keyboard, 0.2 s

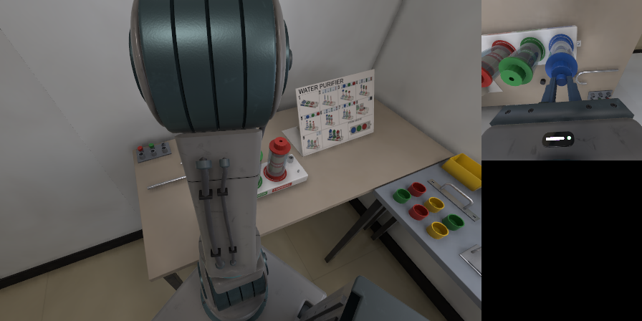R -64 518 480, -7 98 19, -92 1 -38, 20. Base. Head -52 49. Camera 1609, 0 75 66, 100 0 0

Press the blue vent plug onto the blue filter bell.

> f1 x20
